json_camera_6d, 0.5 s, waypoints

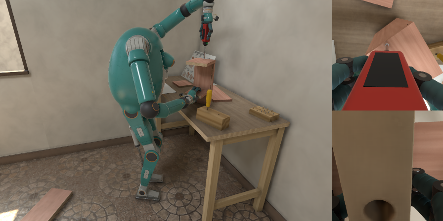R 222 -126 1413, 52 -35 78, 0 -92 -40, 11, tips 0 -15 144, 12 13 146, -12 13 146. L 259 -474 1329, -1 93 38, 35 36 -87, 34, tips 0 25 144, 12 -27 145, -12 -27 145. Base. Camera 1325, 1 -91 -41
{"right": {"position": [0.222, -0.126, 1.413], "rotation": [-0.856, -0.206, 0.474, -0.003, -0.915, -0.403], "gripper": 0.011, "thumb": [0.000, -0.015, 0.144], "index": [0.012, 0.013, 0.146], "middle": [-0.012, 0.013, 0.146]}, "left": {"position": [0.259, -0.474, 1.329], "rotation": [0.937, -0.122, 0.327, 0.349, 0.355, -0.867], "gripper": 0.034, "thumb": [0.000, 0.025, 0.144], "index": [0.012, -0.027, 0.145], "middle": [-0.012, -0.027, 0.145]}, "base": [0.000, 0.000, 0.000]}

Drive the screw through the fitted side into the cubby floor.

{"right": {"position": [0.223, -0.128, 1.413], "rotation": [-0.857, -0.205, 0.473, -0.003, -0.915, -0.403], "gripper": 0.000, "thumb": [0.000, 0.026, 0.114], "index": [0.012, -0.022, 0.124], "middle": [-0.012, -0.021, 0.126]}, "left": {"position": [0.260, -0.460, 1.336], "rotation": [0.943, -0.110, 0.313, 0.332, 0.365, -0.870], "gripper": 0.020, "thumb": [0.000, -0.020, 0.115], "index": [0.012, 0.011, 0.129], "middle": [-0.012, 0.011, 0.129]}, "base": [0.000, 0.000, 0.000]}
